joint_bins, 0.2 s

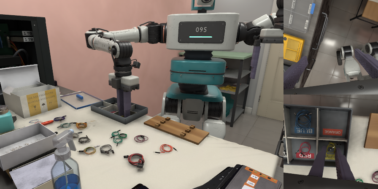R joints 80 59 -89 108 83 -85 -100, 435 -280 17, 0 0 -100, 51 86 0, 24. L joints -20 123 35 132 120 -77 54, 315 265 182, 0 0 -100, 0 -100 0, 128. Torso joints 269. Camera 1098 -43 331, -92 -23 -31, -24 97 0

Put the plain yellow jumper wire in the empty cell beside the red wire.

128 128 128 128 128 128 128 74 128 128 128 128 128 128 128 255 128
